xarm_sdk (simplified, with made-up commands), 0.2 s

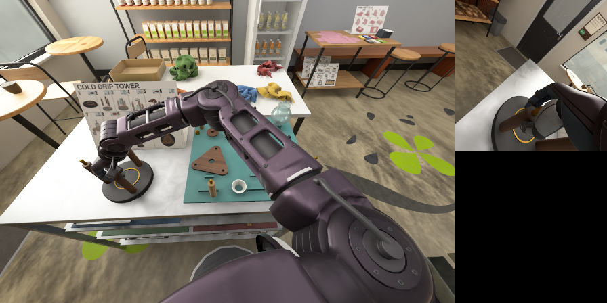R 502 173 957, 1 -1 -100, 44 90 -1, 19, tips 11 23 104, 20 54 105, 5 55 104, -8 34 53, -17 33 48. Base. Head -28 52. Camera 118 -36 1398, 55 -29 -78, -46 -89 0
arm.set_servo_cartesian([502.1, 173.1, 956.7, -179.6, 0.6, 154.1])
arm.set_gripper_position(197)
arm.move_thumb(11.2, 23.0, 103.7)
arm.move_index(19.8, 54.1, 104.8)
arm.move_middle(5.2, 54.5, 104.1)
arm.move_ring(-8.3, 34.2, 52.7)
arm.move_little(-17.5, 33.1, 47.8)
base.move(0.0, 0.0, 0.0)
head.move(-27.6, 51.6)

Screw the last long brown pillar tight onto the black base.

arm.set_servo_cartesian([501.6, 174.8, 957.0, -179.6, 0.2, 131.5])
arm.set_gripper_position(38)
arm.move_thumb(14.6, 35.8, 100.8)
arm.move_index(18.7, 46.8, 102.9)
arm.move_middle(5.4, 48.5, 103.0)
arm.move_ring(-8.3, 34.2, 51.1)
arm.move_little(-17.0, 34.1, 46.5)
base.move(0.1, 0.1, 0.0)
